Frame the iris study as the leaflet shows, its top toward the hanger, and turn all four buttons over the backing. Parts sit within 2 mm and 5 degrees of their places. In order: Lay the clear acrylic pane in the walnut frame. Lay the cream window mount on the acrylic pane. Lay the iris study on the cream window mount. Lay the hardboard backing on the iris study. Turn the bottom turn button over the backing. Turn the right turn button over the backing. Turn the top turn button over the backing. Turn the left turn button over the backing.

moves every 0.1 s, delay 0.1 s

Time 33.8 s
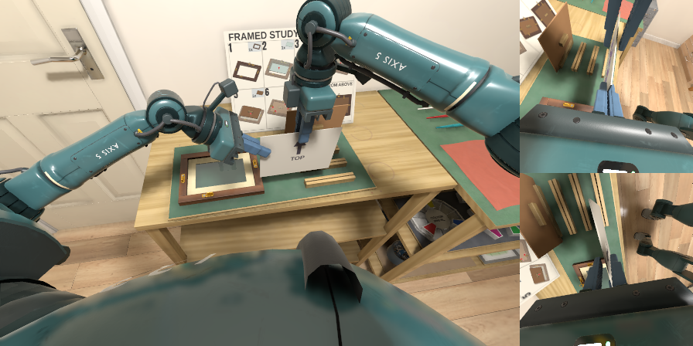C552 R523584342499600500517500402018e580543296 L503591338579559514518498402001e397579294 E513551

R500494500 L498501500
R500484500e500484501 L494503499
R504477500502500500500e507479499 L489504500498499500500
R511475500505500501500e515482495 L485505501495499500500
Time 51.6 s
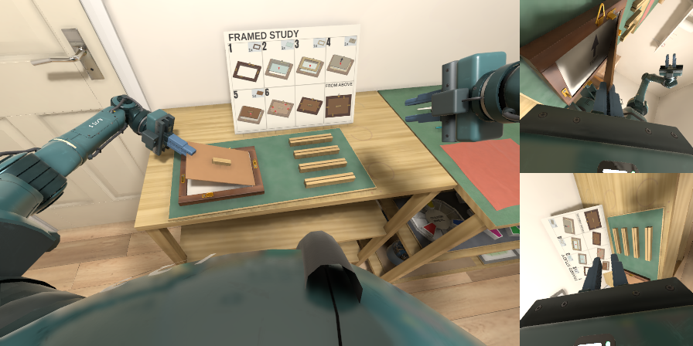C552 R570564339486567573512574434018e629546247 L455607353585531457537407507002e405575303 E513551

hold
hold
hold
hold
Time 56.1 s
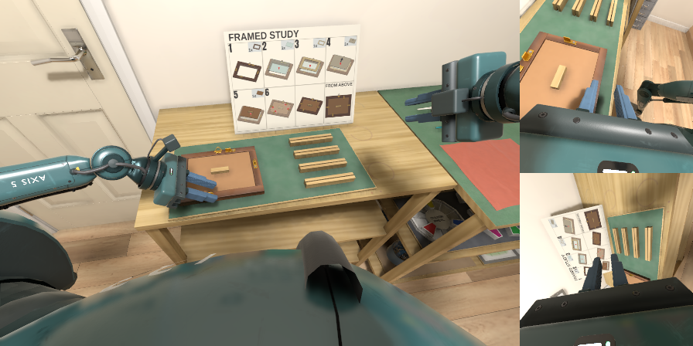C552 R570564339486567573512574434018e629546248 L471614327575565513518499402030e375558274 E513551

L500500500500500500470
hold
hold
hold
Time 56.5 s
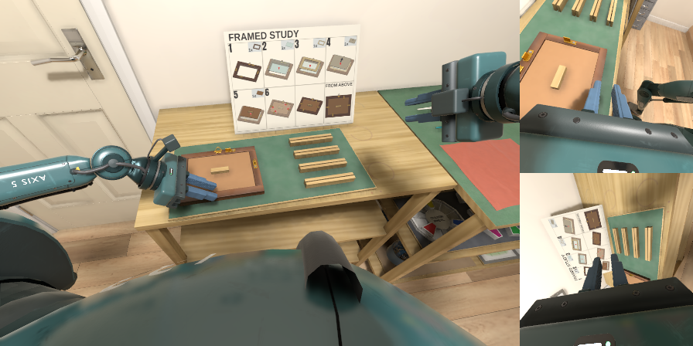C552 R570564339486567573512574434018e629546248 L471614327575565513518499402016e375558274 E513551

hold
hold
hold
hold
L501506501
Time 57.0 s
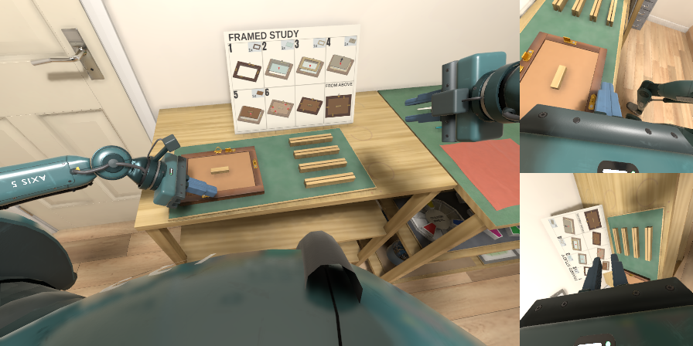C552 R570564339486567573512574434018e629546248 L471614327575565513518499402000e375558274 E513551

L502513502500501501500
L501515502
L500513504
L498509508
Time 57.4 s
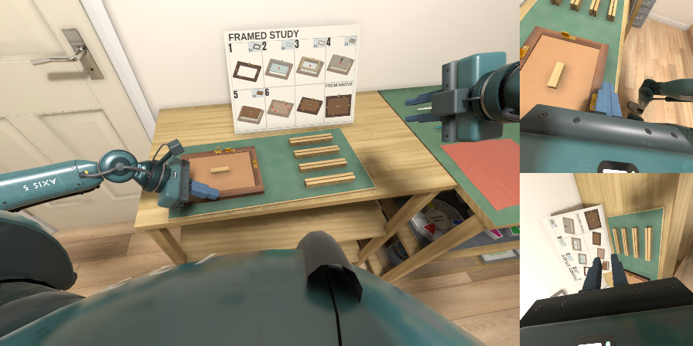C552 R570564339486567573512574434018e629546247 L472619328575565513517500401000e376562275 E513551

L496504512
L493501515
L491500514
L490500514
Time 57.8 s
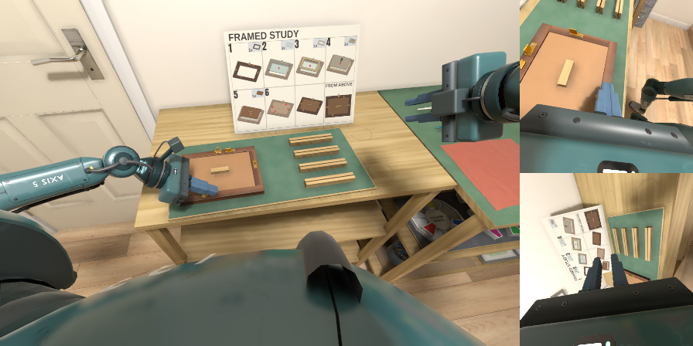C552 R570564339486567573512574434018e629546248 L470621333575565512517499401000e377564276 E513551

L490501513
L492501508
L495501504
L497501501
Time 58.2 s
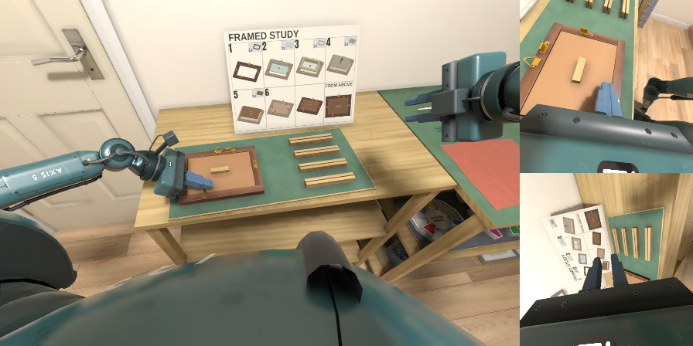C552 R570564339486567573512574434018e629546248 L466620337575565512517499401000e378565276 E513551

L499499500
L501492500
L504486502
L513489509
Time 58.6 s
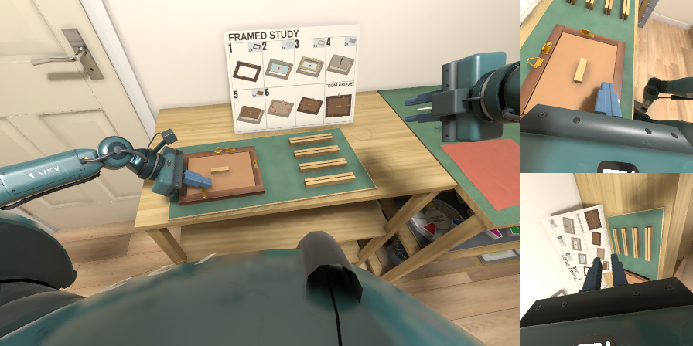C552 R570564339486567573512574434018e629546248 L466618337575565513517499401000e377564276 E513551

L522496516
L531499523
L535500527
L536500528
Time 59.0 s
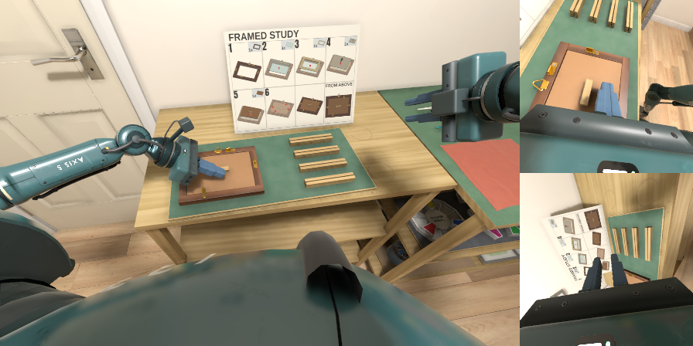C552 R570564339486567573512574434018e629546248 L476616345575565512517499401000e383570282 E513551

L535500527
L535500527
L535500526
L532500524
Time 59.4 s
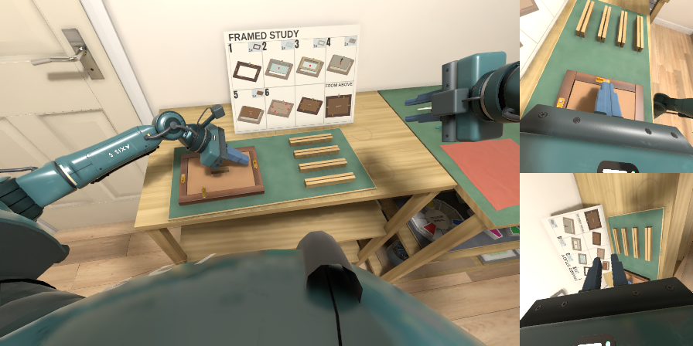C552 R570564339486567573512574434018e629546248 L491616357575565512517499401000e397579294 E513551

L526501520
L513507512
L500513503
L491512497
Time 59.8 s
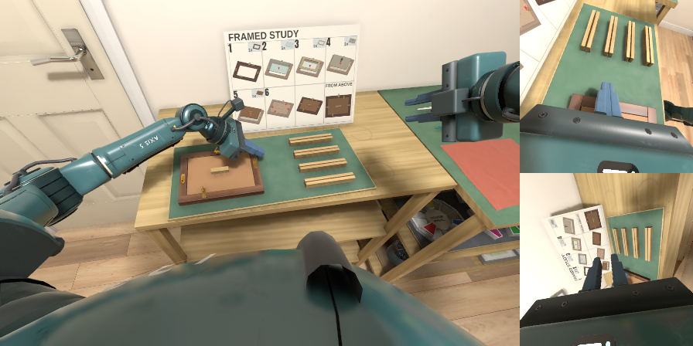C552 R570564339486567573512574434018e629546248 L500618364575565512517499401000e409581301 E513551

L487505496
L485501494
L485501492
L488501490
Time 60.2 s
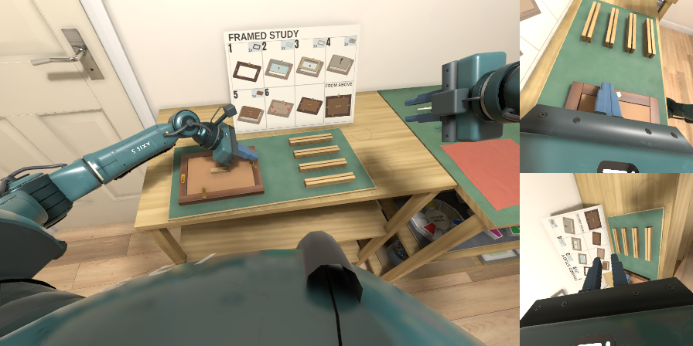C552 R570564339486567573512574434018e629546248 L495620362575565513517499402000e405582298 E513551

L491500490
L495500492
L498499495
hold
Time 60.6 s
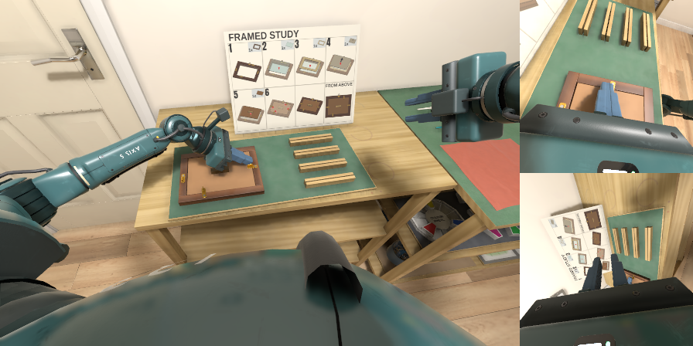C552 R570564339486567573512574434018e629546248 L491621358575565513517499402000e401581295 E513551

L500498500
L500492501
L498486504
L489489512
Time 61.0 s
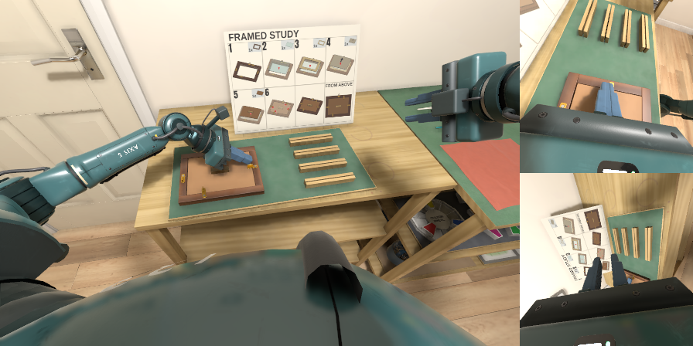C552 R570564339486567573512574434018e629546248 L491618358575565513517499402000e400580295 E513551

L479496521
L471501528500500501500
L468501531
L472501527
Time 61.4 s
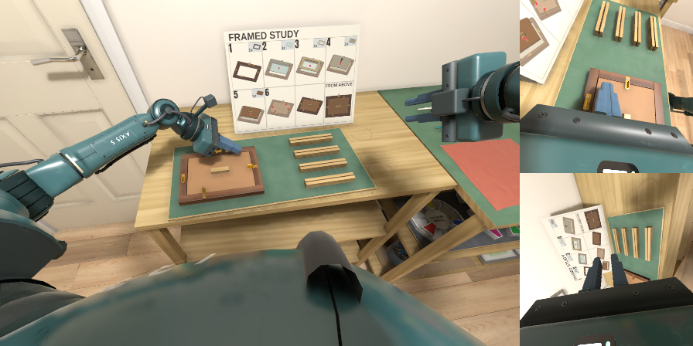C552 R570564339486567573512574434018e629546248 L482616368575565513517500402000e400578297 E513551

L478501522
L486500514
L493500507
L497500503
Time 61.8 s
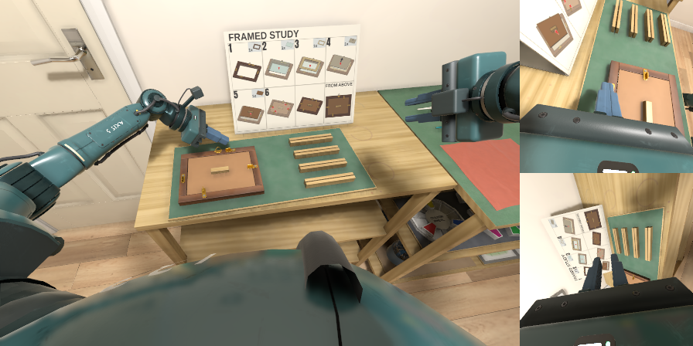C552 R570564339486567573512574434018e629546247 L473616375575565513517499401000e402577300 E513551

hold
L500500501
hold
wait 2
L500506498
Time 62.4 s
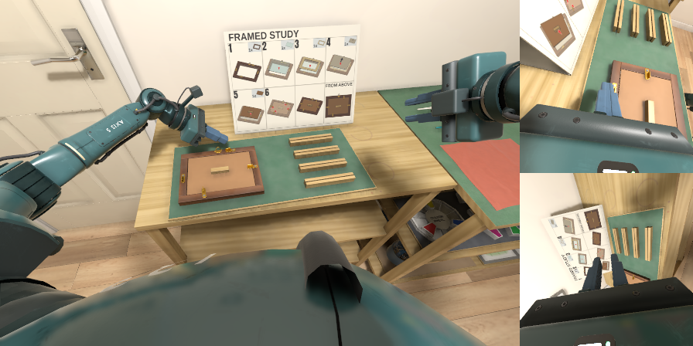C552 R570564339486567573512574434018e629546248 L473616376575565513517500402000e403577300 E513551

L500511496500500499500
L501510491
L503504487
L506500485
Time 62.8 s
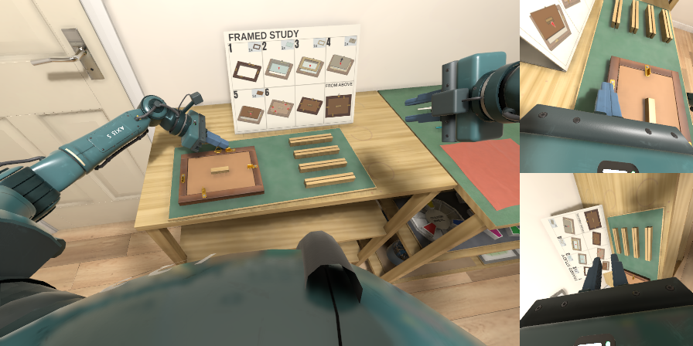C552 R570564339486567573512574434018e629546247 L473620373575564513517499402000e402578299 E513551

L508500485
L510500487
L510501488
L508501492
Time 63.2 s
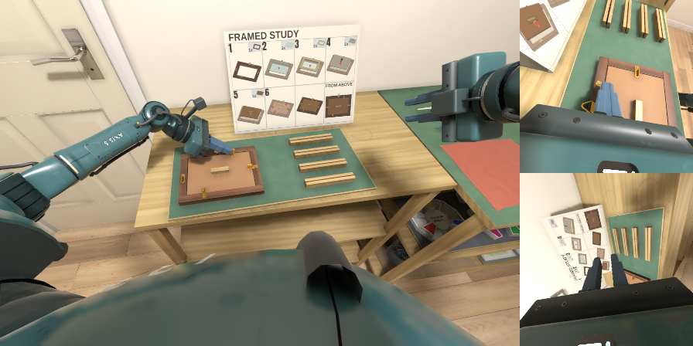C552 R570564339486567573512574434018e629546248 L477620368575565513517500402000e399578296 E513551

L505500496
hold
L501498500
L499492500
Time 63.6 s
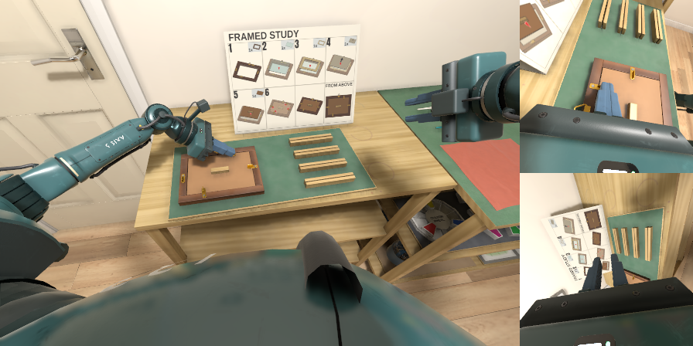C552 R570564339486567573512574434018e629546248 L479620366575565513517499402000e399579295 E513551

L496486499
L487489492
L478496484
L470500478
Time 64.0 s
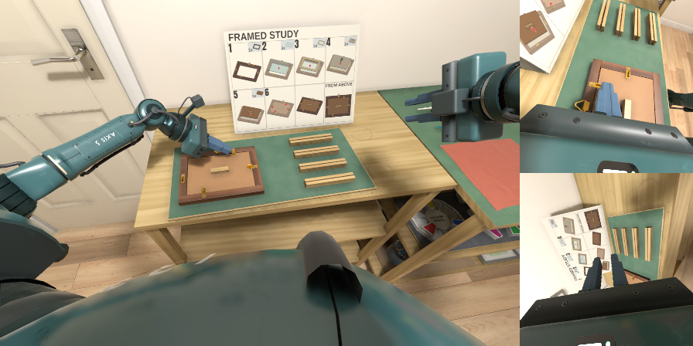C552 R570564339486567573512574434018e629546247 L475616364575565513517500402000e396577294 E513551

L466500474
L464501472
L463501472499500499500
L464501472
